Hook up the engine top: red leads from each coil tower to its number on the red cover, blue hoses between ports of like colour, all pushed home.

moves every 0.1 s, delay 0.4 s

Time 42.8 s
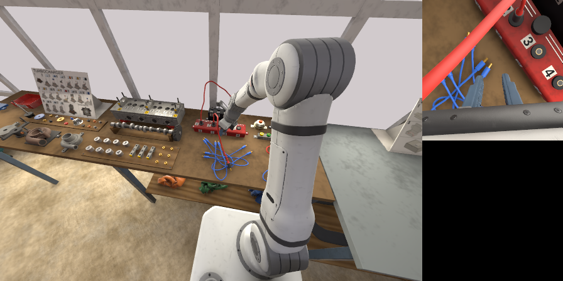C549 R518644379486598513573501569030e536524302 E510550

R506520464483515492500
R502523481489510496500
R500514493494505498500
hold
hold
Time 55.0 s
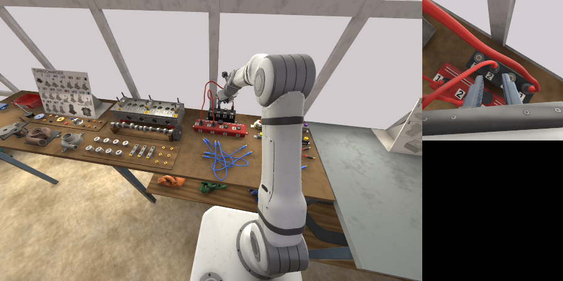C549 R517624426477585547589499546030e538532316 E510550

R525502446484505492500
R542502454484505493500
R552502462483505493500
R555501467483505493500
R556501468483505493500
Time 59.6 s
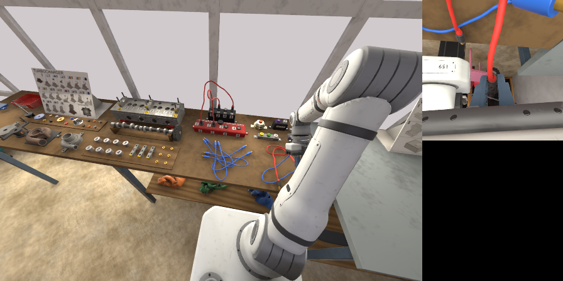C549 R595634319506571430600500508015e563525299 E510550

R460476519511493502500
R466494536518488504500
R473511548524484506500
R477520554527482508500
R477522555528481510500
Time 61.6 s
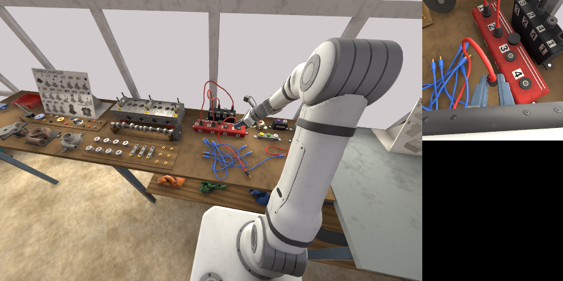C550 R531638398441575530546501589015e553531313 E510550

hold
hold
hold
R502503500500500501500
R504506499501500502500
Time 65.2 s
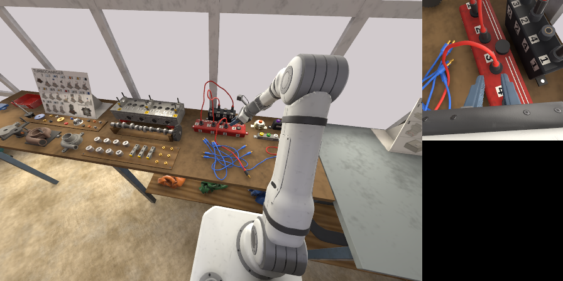C549 R534642401455587519539500592027e551534317 E510550

R544499455491487461500
R544497455493487460500
R544497457495487460500
R543498459497487461500
R536504469499489469500
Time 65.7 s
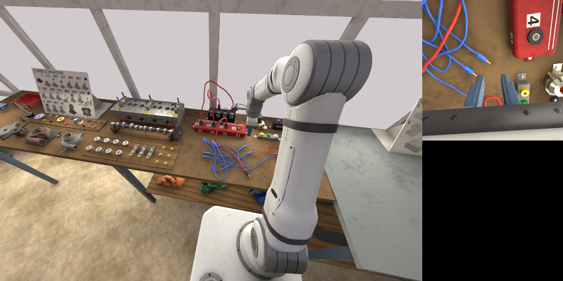C550 R557641377520598497517500599027e544526306 E510550

R527511481500493479500
R516511491500496488500
hold
R500500498
hold
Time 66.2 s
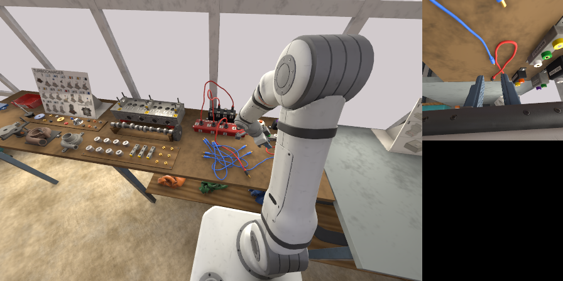C549 R577642359571570502497499600027e540525305 E510550

R500500500499500500485
hold
hold
hold
R501501500
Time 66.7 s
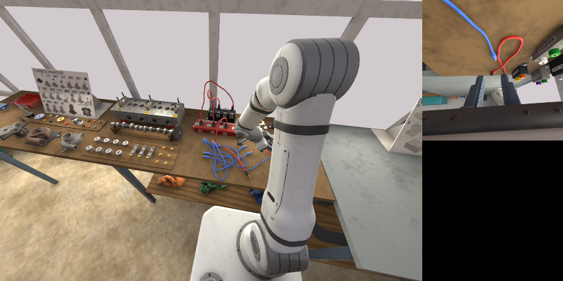C550 R578643358574567503496500600020e539526306 E510550

R507509499500499500500
R515519499500496501500
R521526500500494501500
R522528500500494500500
R521528500500494500500
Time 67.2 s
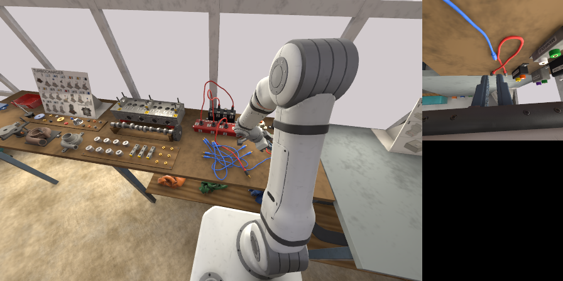C549 R580645358574567503495500600012e540527307 E510550

R519527500500495501500
R513523500500496501500
R505518500500498500513
R500511500
hold
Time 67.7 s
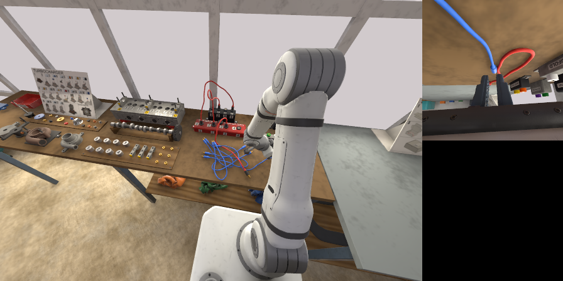C550 R591660358573568511485500599012e547533317 E510550

hold
hold
hold
hold
R506500502
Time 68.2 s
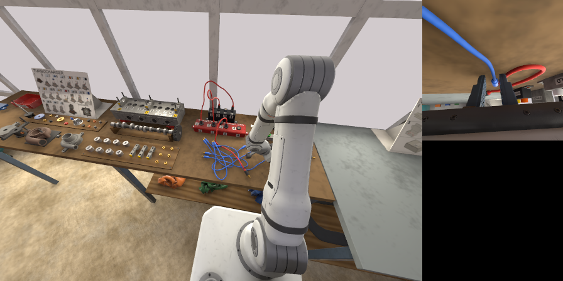C549 R592665358572568512484500599025e548537322 E510550

R514500504
R518500504
R516500504
R510499503
hold
R501499500
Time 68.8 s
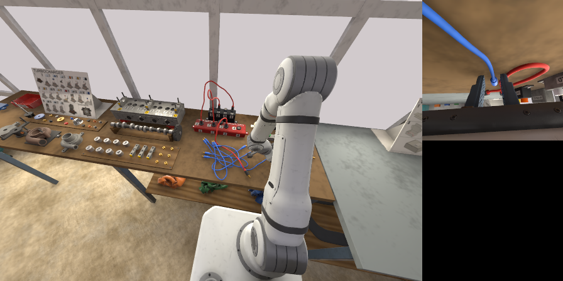C550 R596665359572568512484500599025e551537322 E510550

hold
hold
R501500500
R502500500500500500475
hold
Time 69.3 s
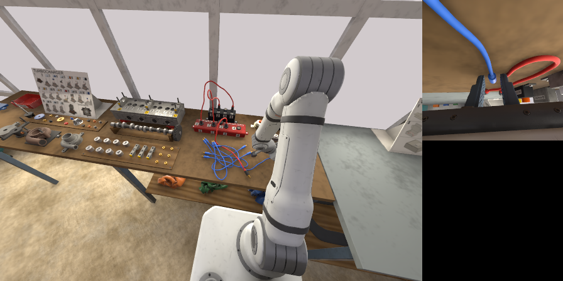C549 R600665360572568512483500599025e553538322 E510550

hold
hold
hold
hold
R500499499
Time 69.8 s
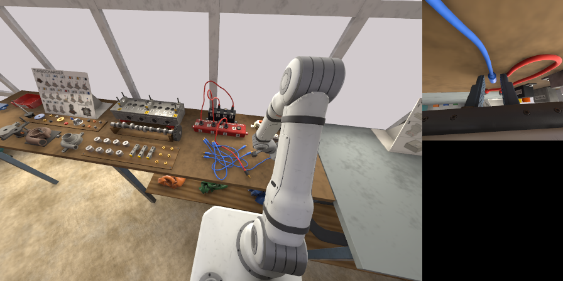C549 R600665360572568512483500599019e553538322 E510550

R500489500499502504500
R500477500499504508500
R499473499498507515500
R498477500497510522500
R496479504498512526500
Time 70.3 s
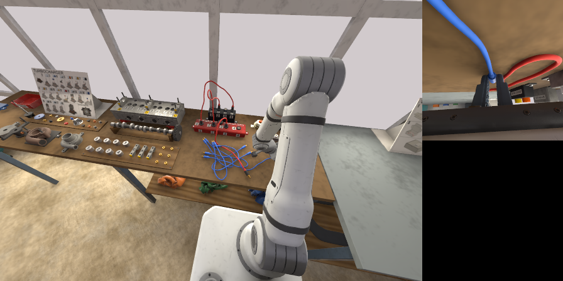C550 R600662360570571510485501599011e553536319 E510550

R496479506499512527500
R495479507501512527500
R496479511502512529500
R496478516503513532500
R497480523506514533500
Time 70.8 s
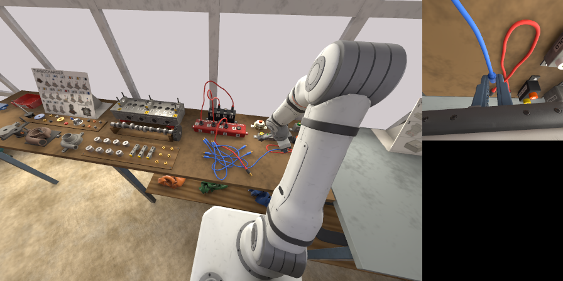C549 R599649362536593498504501600011e558526304 E510550

R499484527508514532500
R501490530509514532500
R503494533510514531500
R504496534512514531500
R505496535513514529500
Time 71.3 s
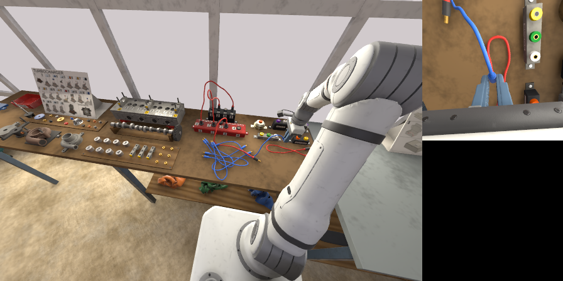C549 R599638373480598506529500596011e569528303 E510550

R511497542510510520500
R517499550505505511500
R519502556502502504500
R518505556
R509509545500501500500
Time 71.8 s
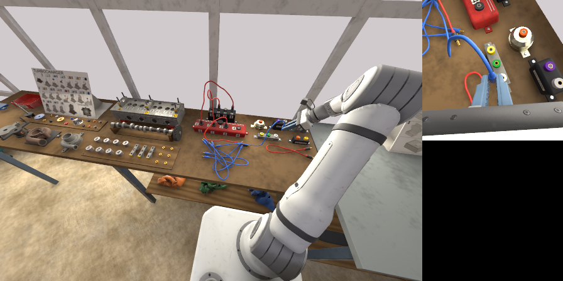C549 R602636391444577530548500588011e586541312 E510550

R499514532
R496511517
hold
hold
hold
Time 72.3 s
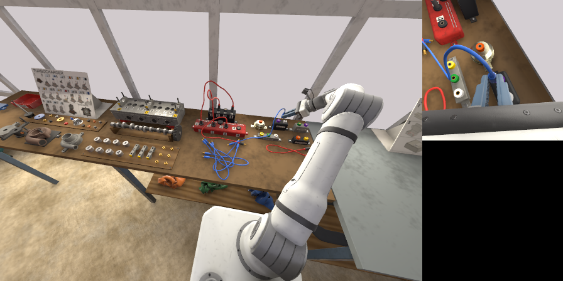C550 R608640417441574533549501587011e593561326 E510550

R502504498501500502500
R504507497501500504500
R503509497501500504500
R500510499
R499510499500500500500
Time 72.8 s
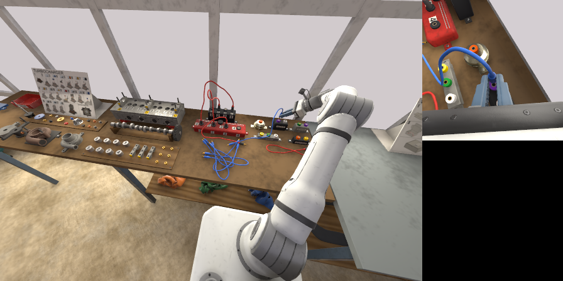C550 R609641418441574533549500587011e594563327 E510550

R499511498499500499500
R498515497497500499500
R498519496496500498500
R497519496496499498500
R497523496
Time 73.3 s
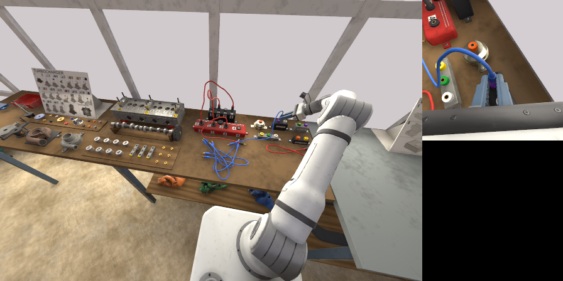C549 R609644417439571535550500587011e596565328 E510550

R497523496
R497520496
R498510498496499499500
R500500499497499500500
R500498500
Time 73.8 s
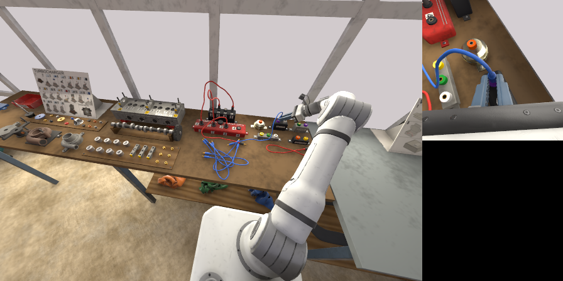C549 R610646418439571536550499586012e596566329 E510550

hold
hold
R500498499500500500510
R500498499501500500505
hold
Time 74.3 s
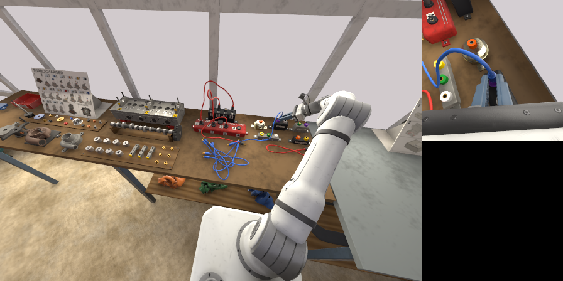C550 R609646417439572533550502587011e595566328 E510550

hold
hold
R497500501
R495499503501500500484
hold
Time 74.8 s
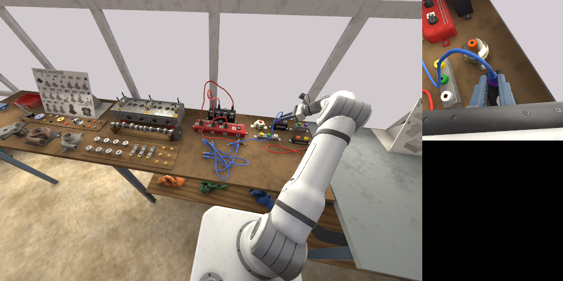C549 R609646417439572534550501587016e595566328 E510550

hold
hold
hold
hold
R496504500497500496500
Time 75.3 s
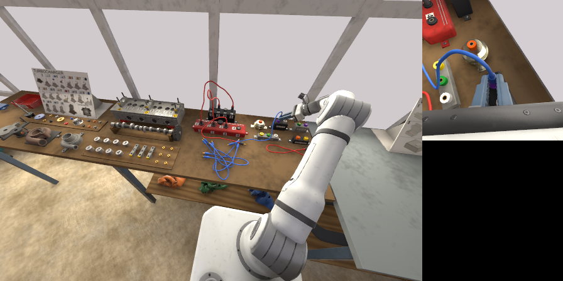C549 R608646418439572535550500587011e595565328 E510550

R495509499494500492500
R495515498494499493500
R495519498496499498500
R495520497499499504500
R496520497501499507500
R496519497498499503500
R496517498494499496500
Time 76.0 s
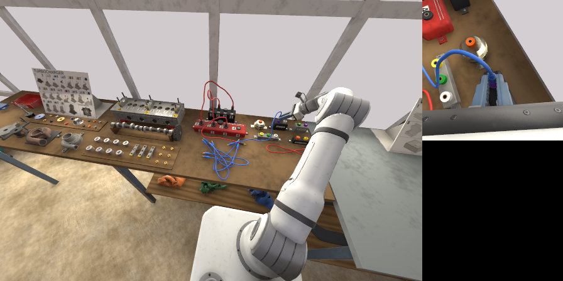C549 R608646418445577533550499587011e593564329 E510550

R497509499494499496500
R498500501498499500500
R498499501
R498498501
hold
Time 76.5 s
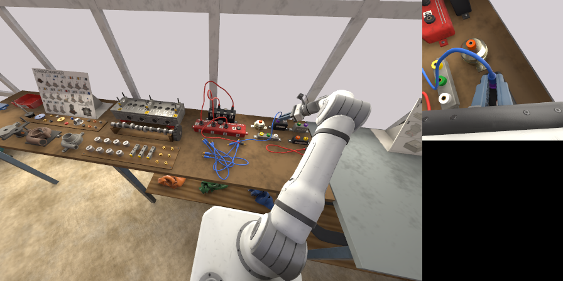C549 R609646418442574534550499587011e594565329 E510550

hold
R497503499498500497500
R495508498496500495500
R495514498496500495500
R495518497496499498500
R495519497499499504500
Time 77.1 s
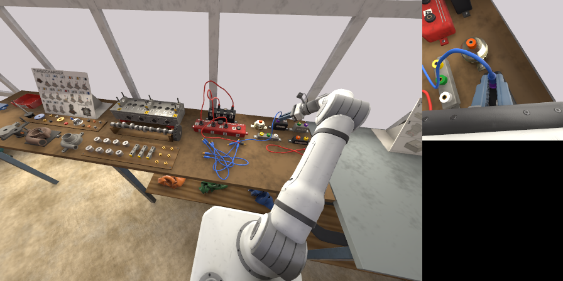C549 R608646418443575533550500587011e593565329 E510550

R495519497501499508500
R495518497498499503500
R494514498494499496500
R496505500495499496500
R497497501499499501500
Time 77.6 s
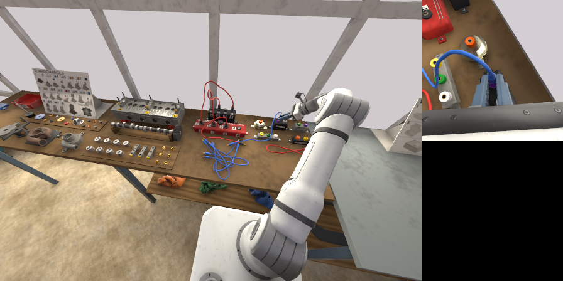C549 R609647418442574535550499586011e595565329 E510550

R497495501
hold
R497494501501499501500
hold
hold
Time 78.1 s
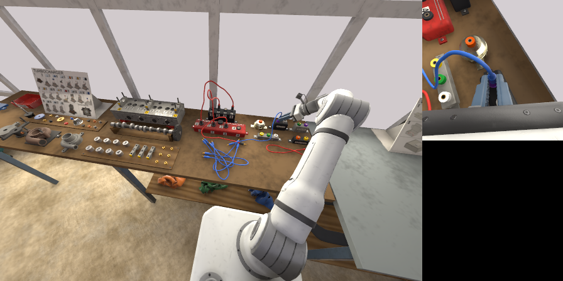C550 R608647417442575533550501587011e593565328 E510550

R497494501501500502512
hold
hold
hold
R503499499
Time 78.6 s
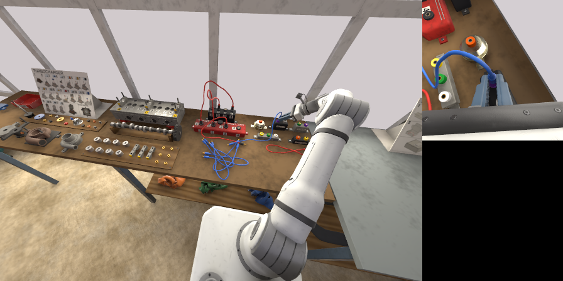C550 R608647417443575532549501587011e593565328 E510550

R510487494
R520473488500500500503
R529462483
R534459481
R540465477
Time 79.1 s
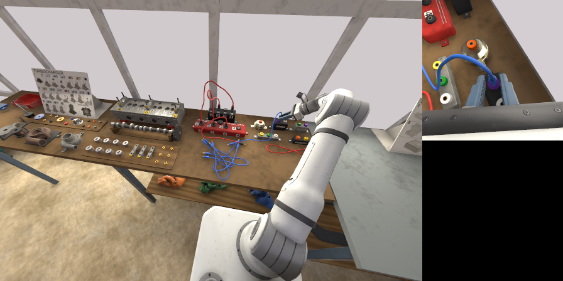C550 R610644417441574533549501587023e594564327 E510550

R547476473
R551488471
R551496469
R544500462499503499500
R534501455498508497500
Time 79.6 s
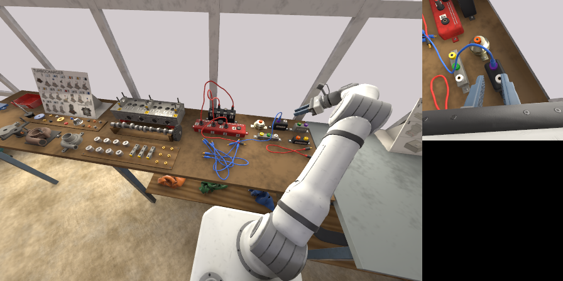C549 R627626407442574533549501587026e602562320 E510550

R515500454496514494500
R499500457494519491500
R484501464491523490500
R467502475488527490500
R452503488486529490500
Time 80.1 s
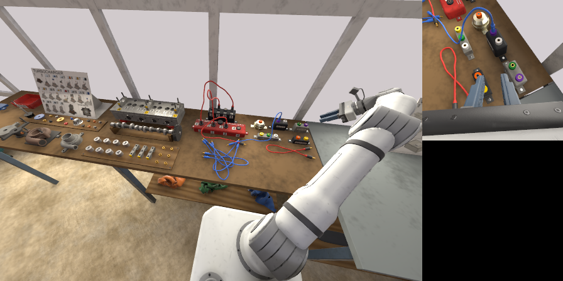C549 R649625387446576536557501582026e608556307 E510550

R444502498485530491500
R443502503485530493500
R443502504484531495500
R442501504484531497500
R442501504484531499500
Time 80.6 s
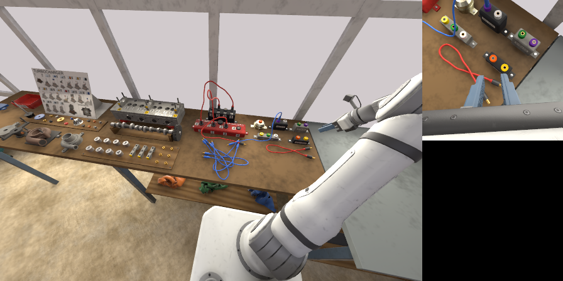C549 R634626373480591537589501546026e582529295 E510550

R442501504483531501500
R440501503483531503500
R439500504484531505500
R438499504485531507500
R437501505486532508500
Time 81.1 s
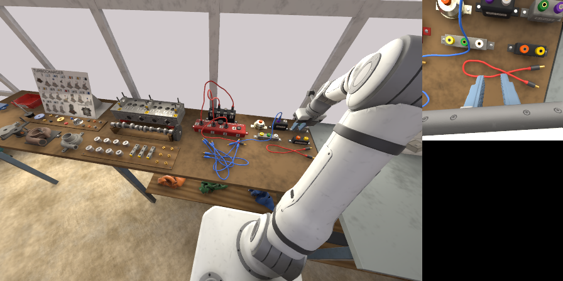C549 R602626376501599515600500491026e563523296 E510550

R437506505487532510500
R440515505488531512500
R446528505489531513500
R452539506491531514500
R457546507493532516500
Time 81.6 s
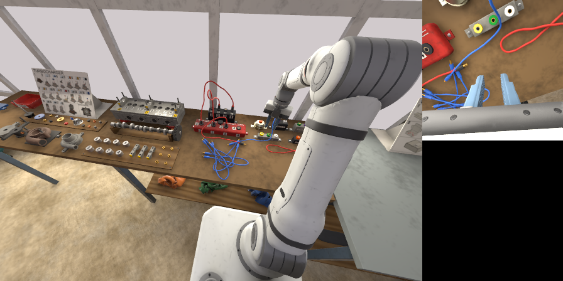C550 R565627378489598487575500434026e554526306 E510550

R464545506495529515500
R473539504497522511500
R482528502499514508500
R492514501500507504500
R499504501
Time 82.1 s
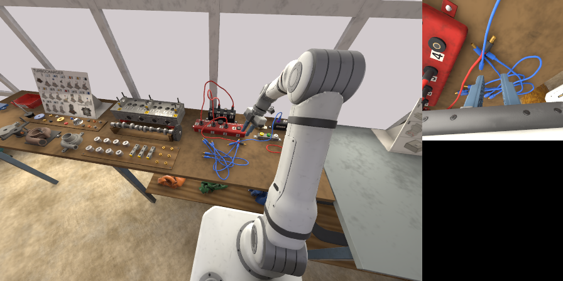C550 R540648381457589486529499404026e554535319 E510550

hold
hold
R501500500500500500491
hold
hold
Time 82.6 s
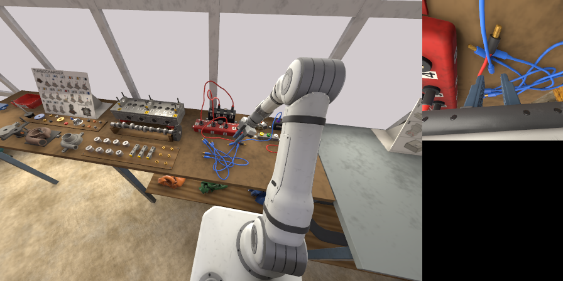C549 R535655382450586491517500401026e555538323 E510550

hold
R498503500500500501500
R493510500500500502500
R490516499500500502500
R490517498500499502500
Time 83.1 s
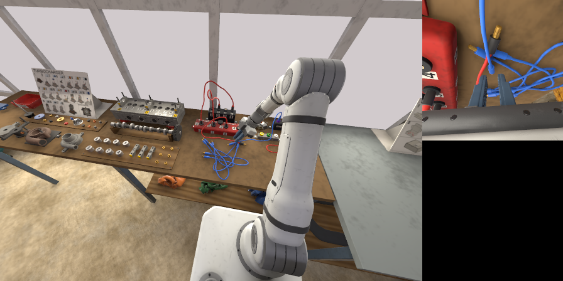C550 R536655382450586491517500401017e555539323 E510550

R492515499
R494512499
R495509499
R497505499
R498504499500500500483
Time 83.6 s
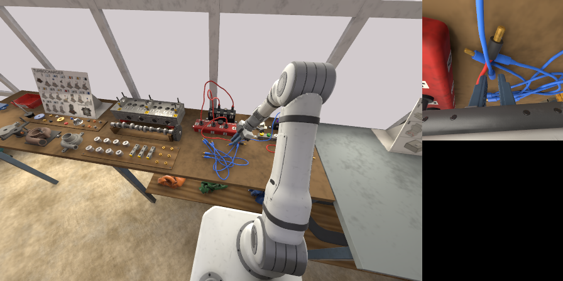C549 R531663381447584491518500402017e554543327 E510550

hold
hold
hold
R500497498499499499500
R503482499499495497500
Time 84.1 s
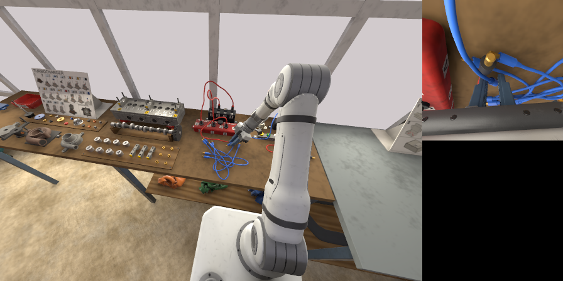C549 R530664382447584492518501402012e553543328 E510550

R509466500501489493500
R519456502504481488500
R527453503506474485500
R532453506508472484500
R535455507510472484500
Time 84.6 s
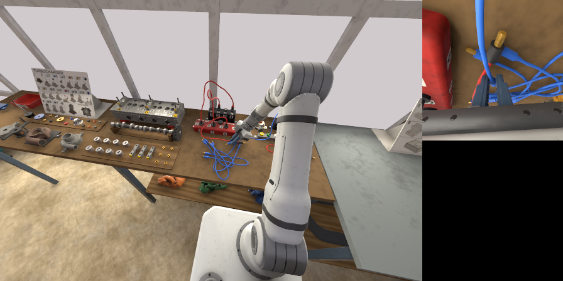C550 R532657381452587488525501403011e552539324 E510550

R539459509511472485500
R544467511513471486500
R550479514514471488500
R554490515515472490500
R556497516517472492500
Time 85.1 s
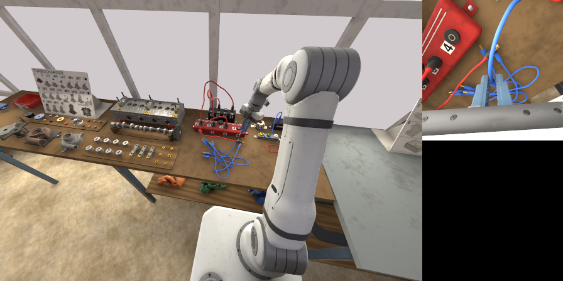C549 R549633385485598488569501428011e549529312 E510550

R556499516518472493500
R554499516519472495500
R552500516519472498500
R550500516518473500500
R548499515517474501500
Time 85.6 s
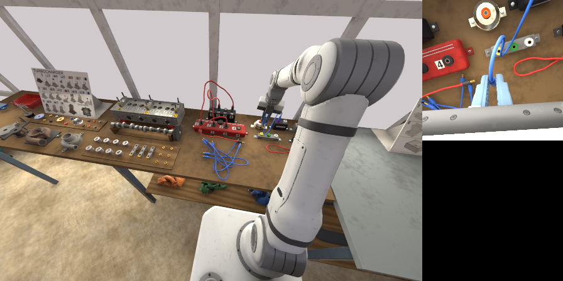C549 R578627393503599515596501473011e556526304 E510550

R546498515517475502500
R545498514517475504500
R546497514518473506500
R548496515518473507500
R553497514512481505500
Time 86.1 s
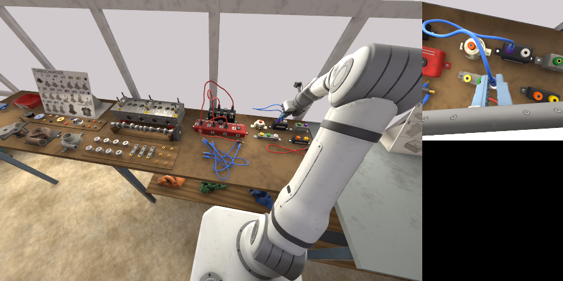C549 R604626401488589544597502523011e571529304 E510550

R556500513506491503500
R557502513502497501500
R557506512
R542520508
R521535504
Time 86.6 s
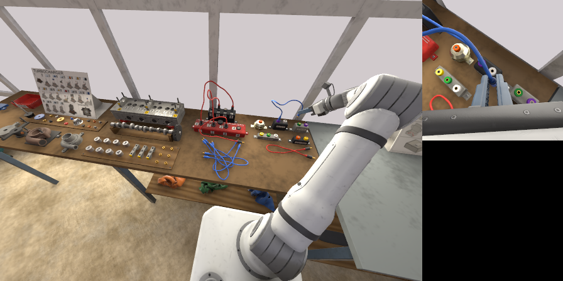C549 R635625409461575554582501558011e595548312 E510550

R506538501
R501532498
R500518498
hold
hold
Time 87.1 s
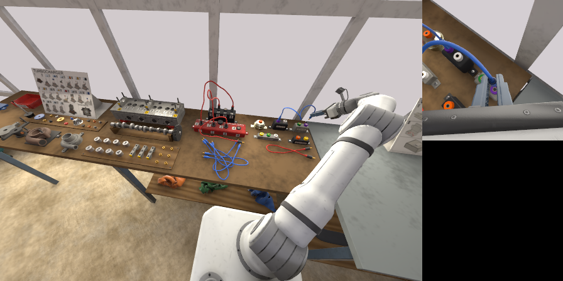C550 R650640411461575554582501558011e608568318 E510550

hold
hold
hold
hold
R500500500
